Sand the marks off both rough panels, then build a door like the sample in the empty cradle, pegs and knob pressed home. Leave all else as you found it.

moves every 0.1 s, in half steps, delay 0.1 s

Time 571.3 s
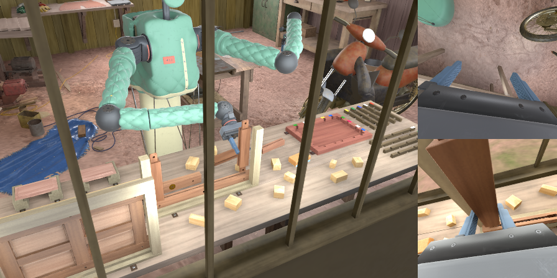C533 R531721561537549421410500457043e386688582 L625697804500600500586500550110e592665687

R498506499
R496506501
R496508501
R498508501
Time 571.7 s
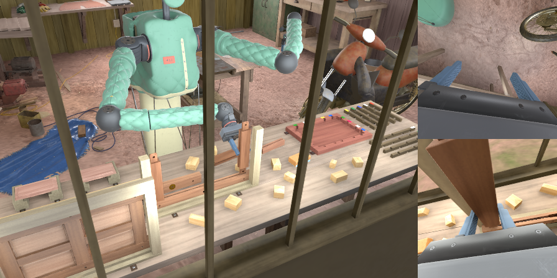C533 R531722561537549421410500457043e386689582 L625697804500600500586500550110e592665687

R498508501
R498512499
R496518499
R496522499
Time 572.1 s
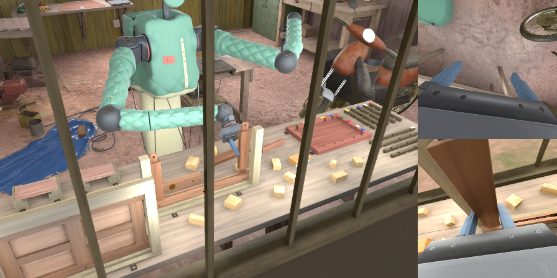C533 R531723561538548421410500457043e386689582 L625697804500600500586500550110e592665687

R497528497
R499500498504500501500
hold
hold
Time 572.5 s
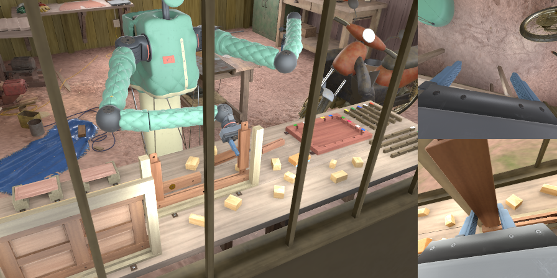C533 R531723561538547420410500457043e386690582 L625697804500600500586500551110e591665687

hold
hold
hold
R496502499502500501500
